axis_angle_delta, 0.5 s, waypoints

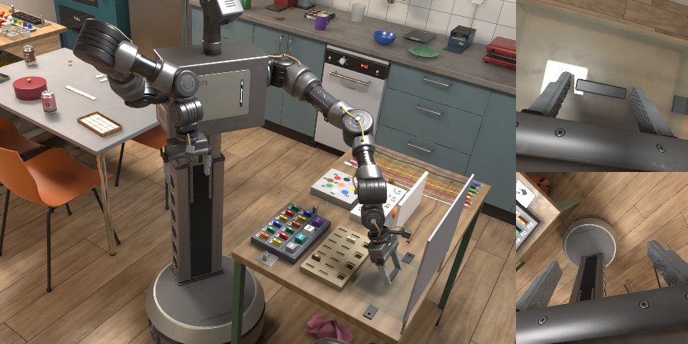R 378 -200 294, 0 0 -100, 0 -100 0, 110. L 745 346 21, 43 25 -87, 49 -87 0, 76. Base. Camera 1618 -606 1169, -74 38 -55, 42 90 6

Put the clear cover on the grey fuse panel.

right position: 0.0 0.0 0.0
left position: 0.0 0.1 0.0; gripper: 5.0
base: 0.0 0.0 0.0
